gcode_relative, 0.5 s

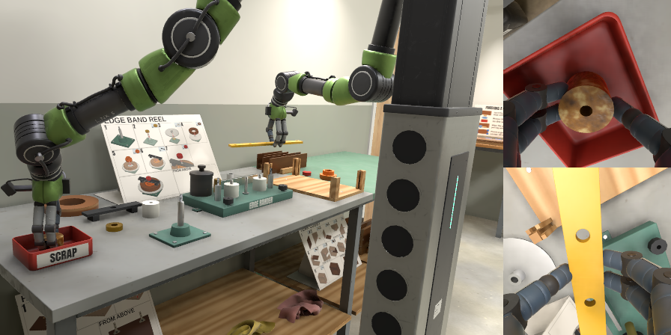R 540 -319 182, 0 0 -100, -93 37 0, 23, tips 0 -21 144, 12 20 146, -12 20 146. L 465 538 39, 0 0 -100, 82 -57 0, 36, tips 0 27 144, 12 -25 146, -12 -26 145. Base. Camera -390 882 380, 64 -74 -19, -75 -66 5

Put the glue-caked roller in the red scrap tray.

T1 G91 G1 X0.0 Y0.0 Z0.0 A0.0 B0.0 C0.0 S8.3
T2 G91 G1 X0.6 Y0.0 Z12.9 A0.0 B0.0 C0.0 S47.2
T2 M100 (thumb) 0.0 36.0 11.6
T2 M100 (index) 0.0 -31.7 9.8
T2 M100 (middle) 0.0 -33.3 10.9
